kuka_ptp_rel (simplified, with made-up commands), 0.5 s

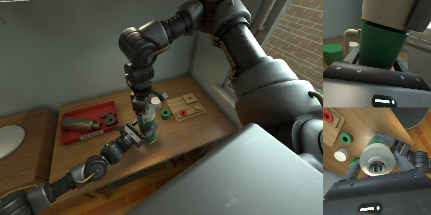R joints 111 25 -111 121 -70 11 139, 448 -170 214, 0 0 -100, -71 71 0, 93. L joints 47 13 -96 93 16 -1 -132, 451 -183 130, 26 -97 1, -97 -26 0, 82. Torso joints 747. Base. Camera 115 -41 659, 55 -35 -76, -54 -84 0

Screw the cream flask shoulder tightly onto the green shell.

R: PTP_REL {A1 1.64, A2 -0.73, A3 -2.55, A4 0.35, A5 2.45, A6 0.14, A7 -58.96}
L: PTP_REL {A1 0.01, A2 0.03, A3 0.00, A4 0.05, A5 0.00, A6 -0.02, A7 0.01}
L: GRIP(72.3)
